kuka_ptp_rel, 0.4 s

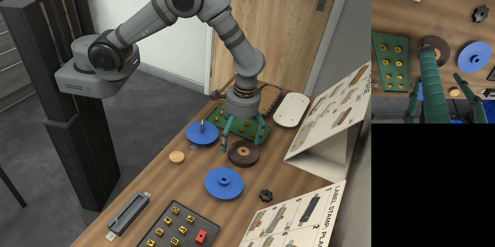R joints 37 -40 45 97 -11 44 -43, 581 -75 66, -1 0 -100, 56 -83 -1, 121. Torso joints 810. Base. Camera 598 -765 746, -20 72 -67, 96 26 -1

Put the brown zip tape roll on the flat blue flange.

PTP_REL {A1 -1.93, A2 3.79, A3 5.87, A4 -8.08, A5 -0.73, A6 2.83, A7 -5.61}
GRIP(118.5)
